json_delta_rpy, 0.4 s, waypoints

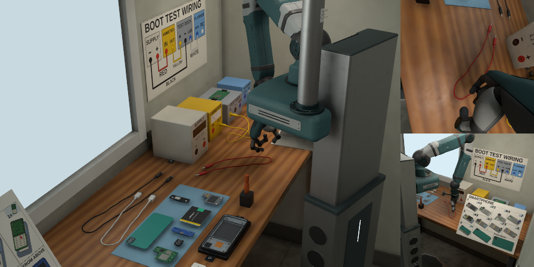R 270 -101 876, -32 -49 -81, 54 61 -58, 20, tips 17 28 107, 15 83 111, 6 43 74. Base. Camera -763 1199 1755, 66 -61 -45, -69 -72 -4

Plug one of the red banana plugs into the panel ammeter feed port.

{"arm": {"position": {"x": 0.0, "y": -0.9, "z": 5.3}, "rotation": {"roll": 0.1, "pitch": 0.7, "yaw": -0.1}, "grip": 0.11, "thumb": {"thumb_x": -0.1, "thumb_y": 0.7, "thumb_z": -2.0}, "index": {"index_x": 2.0, "index_y": -17.0, "index_z": -3.0}, "middle": {"middle_x": 0.0, "middle_y": -0.1, "middle_z": 0.0}}}
